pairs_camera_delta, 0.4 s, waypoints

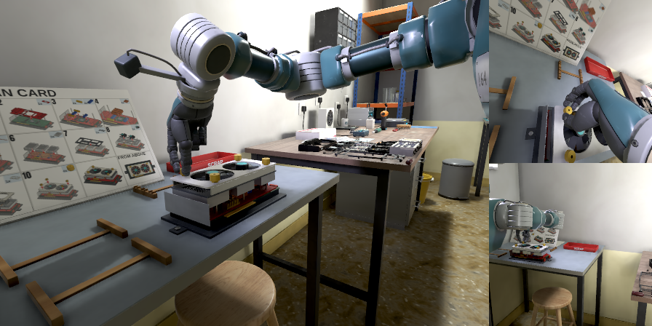R -116 7 506, 2 98 22, -45 -19 87, 12, tips 15 32 124, 25 58 125, 4 60 125, -10 43 56, -22 42 51. Base. Camera 213, -3 -98 -22

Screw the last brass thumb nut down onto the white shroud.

position x=+1 y=+0 z=+0 rotation rx=+0.0 ry=+0.0 rz=-0.2 grip=+16 thumb thumb_x=+0 thumb_y=-7 thumb_z=+0 index index_x=-1 index_y=+10 index_z=+0 middle middle_x=+1 middle_y=+7 middle_z=+0 ring ring_x=+0 ring_y=-3 ring_z=+8 little little_x=+1 little_y=-3 little_z=+6 | base forward=+1 left=+0 turn_left=+0.0
